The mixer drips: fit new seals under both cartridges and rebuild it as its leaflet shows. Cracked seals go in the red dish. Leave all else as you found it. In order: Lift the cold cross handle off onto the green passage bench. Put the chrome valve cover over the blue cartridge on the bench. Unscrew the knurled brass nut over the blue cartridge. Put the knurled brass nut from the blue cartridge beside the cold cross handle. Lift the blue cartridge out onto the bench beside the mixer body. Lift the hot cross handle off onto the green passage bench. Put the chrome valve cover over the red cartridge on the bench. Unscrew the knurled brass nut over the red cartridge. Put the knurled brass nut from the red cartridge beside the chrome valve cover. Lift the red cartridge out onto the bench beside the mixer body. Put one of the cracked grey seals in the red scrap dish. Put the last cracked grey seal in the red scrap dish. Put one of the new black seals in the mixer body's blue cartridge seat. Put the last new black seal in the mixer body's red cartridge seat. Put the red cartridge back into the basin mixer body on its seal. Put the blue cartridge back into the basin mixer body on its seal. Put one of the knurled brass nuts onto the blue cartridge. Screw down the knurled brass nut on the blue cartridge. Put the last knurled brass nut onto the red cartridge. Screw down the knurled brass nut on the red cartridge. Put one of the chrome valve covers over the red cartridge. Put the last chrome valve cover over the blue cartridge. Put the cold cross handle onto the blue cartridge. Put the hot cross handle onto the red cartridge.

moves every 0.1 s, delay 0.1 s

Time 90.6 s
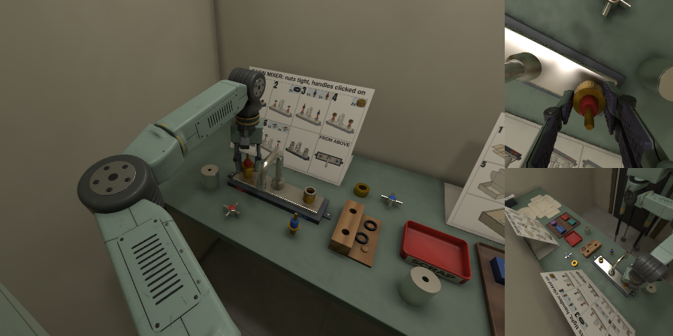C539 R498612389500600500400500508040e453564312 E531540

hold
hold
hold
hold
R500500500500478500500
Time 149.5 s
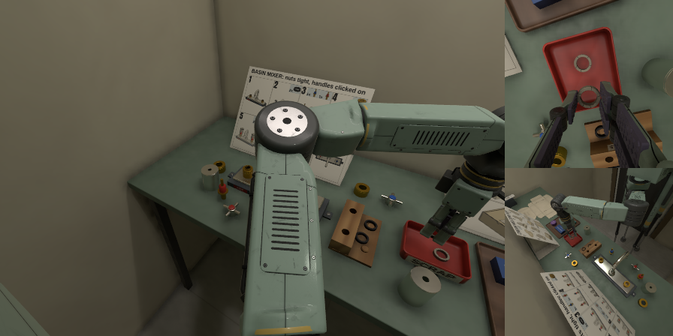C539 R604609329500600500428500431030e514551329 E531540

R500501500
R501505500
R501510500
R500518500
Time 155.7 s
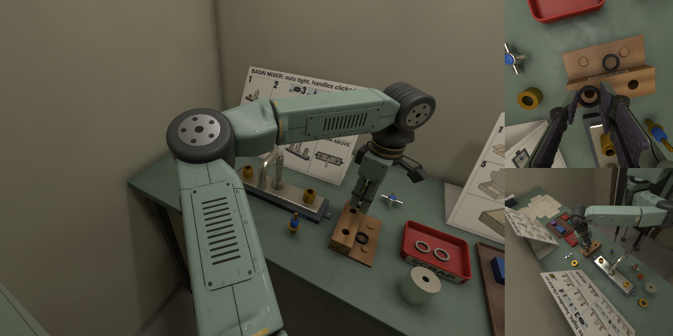C539 R568607350500600500428501431030e482552325 E531540

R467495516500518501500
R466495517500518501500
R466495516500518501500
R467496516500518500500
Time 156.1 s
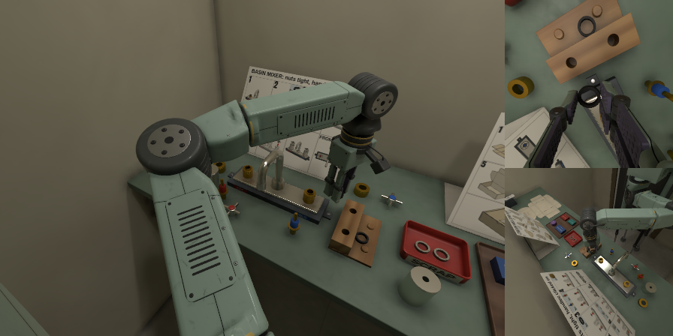C539 R554605357500600500413500451031e473555322 E531540

R470497515500517500500
R476502512500514501500
R482506508500511501500
R490509505500507500500
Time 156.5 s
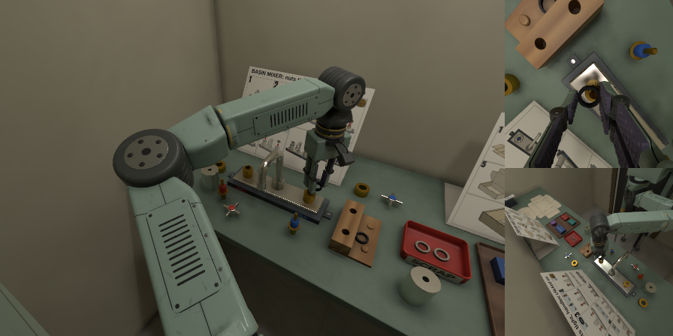C539 R542605363500600500404500472030e465557318 E531540

R496510502
R500507500
hold
hold
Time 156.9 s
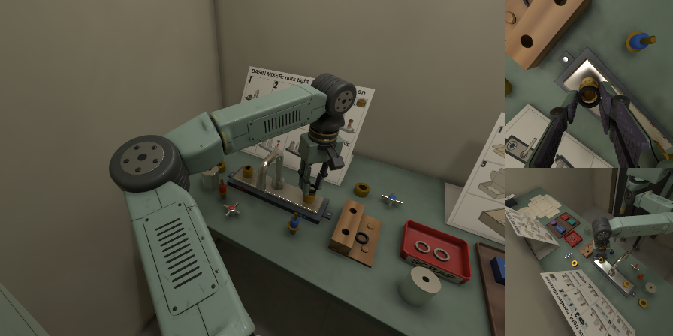C539 R541608364500600500403500476030e463560318 E531540

R500500500
R500501500
R500503500
R500506500
R500507500
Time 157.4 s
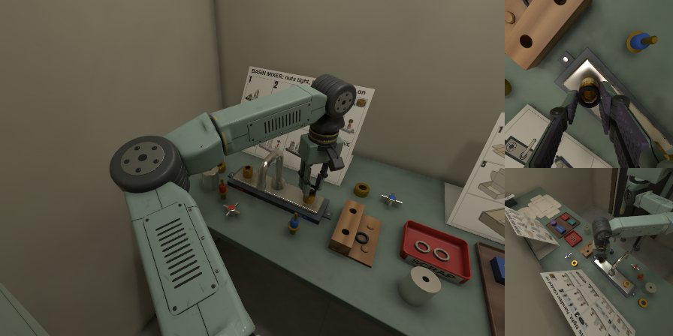C539 R541609364500600500403500476030e463560318 E531540

R500506500
R500503500
hold
hold
R500501500500500500514
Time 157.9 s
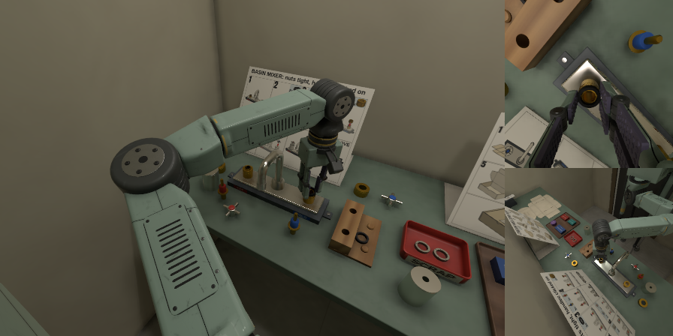C539 R541611364500600500403500476030e463561318 E531540

R500501500500500500510
hold
hold
hold
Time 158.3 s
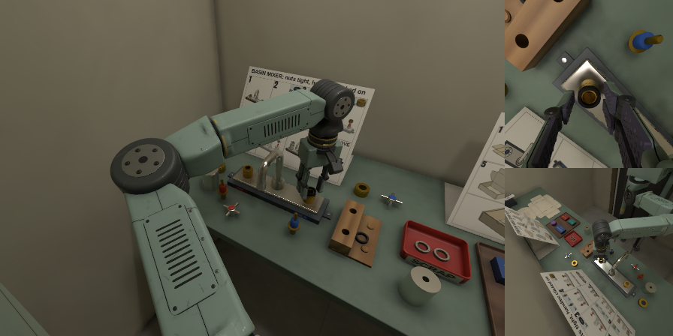C539 R541611363500600500403500476040e463561318 E531540

hold
R500495500
R501489500
R503483497500496500500
R508482492500490500500
R517490484500482500500
